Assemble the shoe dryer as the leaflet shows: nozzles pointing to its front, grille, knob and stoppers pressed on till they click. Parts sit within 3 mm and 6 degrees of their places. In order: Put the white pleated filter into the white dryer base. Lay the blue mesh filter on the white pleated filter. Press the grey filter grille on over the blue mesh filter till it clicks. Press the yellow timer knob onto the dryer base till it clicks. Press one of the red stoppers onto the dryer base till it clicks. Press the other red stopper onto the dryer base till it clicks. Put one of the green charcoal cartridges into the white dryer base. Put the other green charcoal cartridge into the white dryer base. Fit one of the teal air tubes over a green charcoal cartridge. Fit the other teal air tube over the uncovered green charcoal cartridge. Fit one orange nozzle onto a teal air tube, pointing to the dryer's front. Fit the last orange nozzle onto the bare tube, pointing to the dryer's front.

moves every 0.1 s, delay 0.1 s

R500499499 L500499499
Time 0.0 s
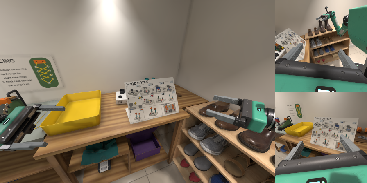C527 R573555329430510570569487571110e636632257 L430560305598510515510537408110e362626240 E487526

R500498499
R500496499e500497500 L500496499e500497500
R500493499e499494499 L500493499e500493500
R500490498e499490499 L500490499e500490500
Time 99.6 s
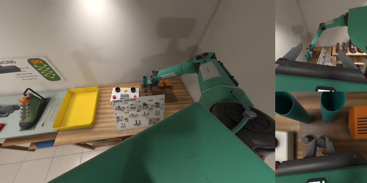C553 R530689415492595529596500530027e589574355 L414550289592510538532537413110e363616209 E473552

R454470495500496500500
R449476494500496500500
R448483494500497500500e467496511
R447486495500497500500e462497511
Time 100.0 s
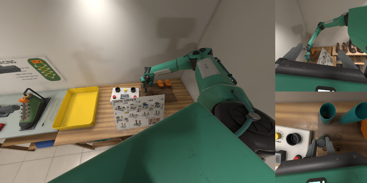C553 R512679413490595528594499534027e583571357 L414550289592510538532537413110e363616209 E473552

R446489495500497500500
R446491494500496501500
R446494494500496501500
R446497494500497500500
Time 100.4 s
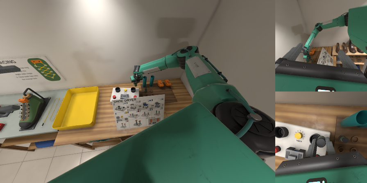C553 R485675410488595527592500540027e563572361 L414550289592510538532537413110e364616209 E473552

R446499494500497500500
R446501494500496500500e451511498
R447503495501496501500e448511496
R448505495501497501500
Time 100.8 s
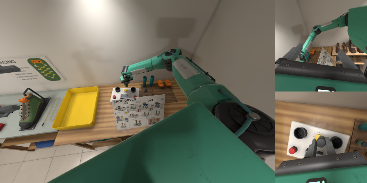C553 R464675408488596527590499544027e548575361 L414550289592510538532537413110e364616209 E473552

R453508494500497500500
R460511494
R473510497501499501500
R486507498
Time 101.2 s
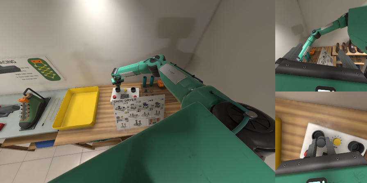C553 R444680405486596526588499547027e526583355 L414550289592510538532537413110e364616209 E473552

R496502499
R501500499500500500500
R502499499
hold
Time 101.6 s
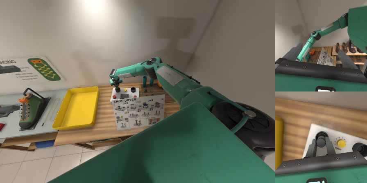C553 R442681405486595527588499547027e524584354 L414550289592510538532537413110e364616209 E473552

hold
hold
R503499500
R504499501 L502499499
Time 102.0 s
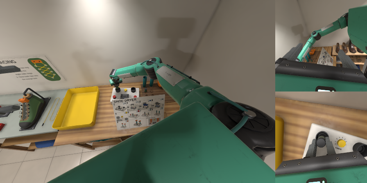C553 R442681405486595527588499548027e524584354 L414550289592510538532537413110e364616209 E473552

hold
hold
hold
R500502499
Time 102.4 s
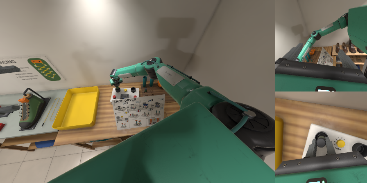C553 R443681406486595527588499547027e524584354 L414550289592510538532537413110e364616209 E473552

R500505500
R500508500
R501510500
R502514498
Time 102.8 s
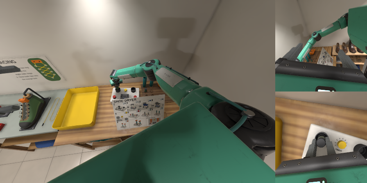C553 R442685406486595527588499547027e522587352 L414550289592510538532537413110e364616209 E473552

R502516498
R502513499
R502509499
R502504499
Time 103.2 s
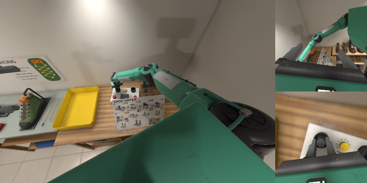C553 R442691406486595527588500548027e520591350 L414550289592510538532537413110e364616209 E473552

hold
hold
hold
R502500499500500500514
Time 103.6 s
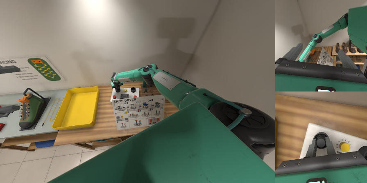C553 R442691406486595527588500548027e520592350 L414550289592510538532537413110e364616209 E473552

hold
hold
hold
hold
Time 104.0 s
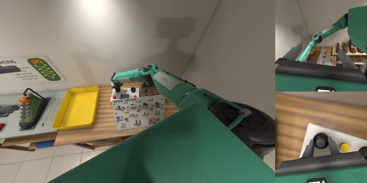C553 R442692406486595527588500548041e520592349 L414550289592510538532537413110e364616209 E473552

hold
hold
R502489497
R506479494500500500506
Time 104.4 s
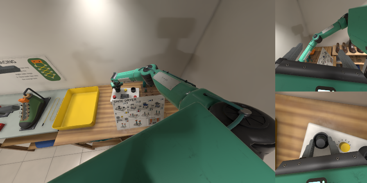C553 R442690405486595527588499548041e521591350 L414550289592510538532537413110e364616209 E473552

R518474494500501500500
R532475495500503500500
R544480498500504500500
R553488500499505500500
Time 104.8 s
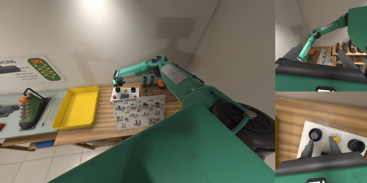C553 R455680404487595528590499544047e536580358 L414550289592510538532537413110e364616209 E473552

R557494501499506500500
R557496501500506500500e544488505
R557499501500505500500e540490503
R557502501499505500500
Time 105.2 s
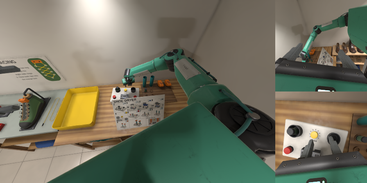C553 R476679405489595528593499537047e552575361 L414550289592510538532537413110e364616209 E473552

R557505502499506500500
R556508503500506500500
R555512503500506500500e532502494
R553515503500506500500e528503493
